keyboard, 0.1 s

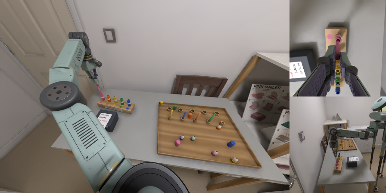R -331 361 557, 0 100 0, 29 0 96, 7. Base. Camera 581, 0 67 74, 100 0 0

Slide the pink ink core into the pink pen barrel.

> f4 w1 x2
